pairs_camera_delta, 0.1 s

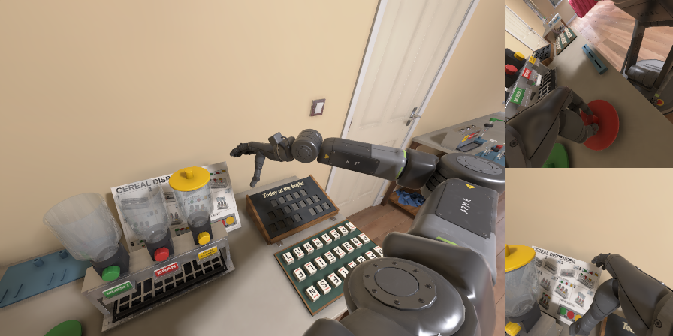R -34 3 603, -60 70 38, -48 -70 53, 96, tips 15 -22 117, 21 116 118, 4 116 119, -13 117 116, -28 112 97. L -412 507 365, -1 84 55, -90 24 -37, 7, tips 15 -29 124, 16 -59 126, 7 -44 66, -10 -40 58, -21 -40 53. Base. Head -41 32. Camera 677, 1 -84 -54

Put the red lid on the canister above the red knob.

R: position x=+0 y=+0 z=+0 thumb thumb_x=+0 thumb_y=+0 thumb_z=+0 index index_x=+0 index_y=+1 index_z=-1 middle middle_x=+0 middle_y=+1 middle_z=+0 ring ring_x=+0 ring_y=+0 ring_z=+0 little little_x=+0 little_y=+1 little_z=-1 | L: position x=+9 y=-41 z=-11 rotation rx=-0.1 ry=+0.0 rz=+0.0 grip=-7 thumb thumb_x=+1 thumb_y=-12 thumb_z=-3 index index_x=+2 index_y=+10 index_z=-3 middle middle_x=+0 middle_y=+0 middle_z=-2 ring ring_x=+0 ring_y=-1 ring_z=-1 little little_x=+0 little_y=-1 little_z=-1 | base forward=+0 left=+0 turn_left=+0.0 | head pan=+0.1 tilt=+0.0
